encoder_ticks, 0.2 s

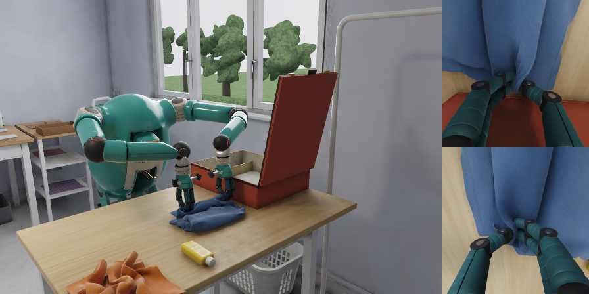R joints 94 41 -73 90 -102 84 -111, 524 -62 35, 6 0 -100, 100 1 6, 0, tips 0 -6 146, 12 5 148, -12 5 147. L joints 97 54 -80 96 -97 77 -116, 528 142 33, 6 1 -100, -100 0 -6, 0, tips 0 8 146, 12 -6 147, -12 -6 147. Torso joints 425. Base. Camera 1625 -822 624, -73 63 -25, 65 76 -1
3121,2517,1222,3076,889,3009,785,0,0,-6,146,12,5,148,-12,5,147,3147,2660,1134,3137,945,2923,732,0,0,8,146,12,-6,147,-12,-6,147,425,0,0,2048

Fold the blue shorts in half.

3114,2522,1220,3101,889,3010,803,0,0,23,127,12,-20,134,-12,-19,133,3144,2670,1128,3165,944,2919,751,0,0,-22,127,12,18,134,-12,17,134,425,0,0,2048
